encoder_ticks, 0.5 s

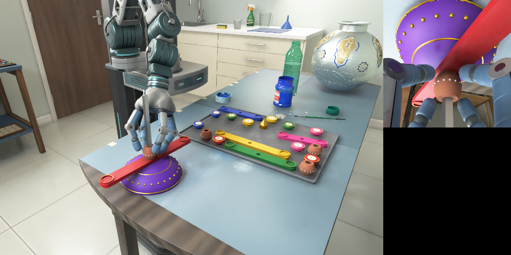R joints 103 -93 31 121 23 7 -2, 406 -369 92, 25 -45 -86, 91 -18 36, 50, tips 0 -35 157, 35 0 157, 0 35 157, -35 0 157. Torso joints 579. Base. Camera 913 -748 458, -61 66 -45, 73 68 -1
3223,994,2404,3419,2315,2124,2023,50,0,-35,157,35,0,157,0,35,157,-35,0,157,579,0,0,2048

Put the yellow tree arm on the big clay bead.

3214,935,2261,3486,2335,2227,2017,50,0,-34,157,35,0,157,0,34,157,-35,0,157,579,0,0,2048
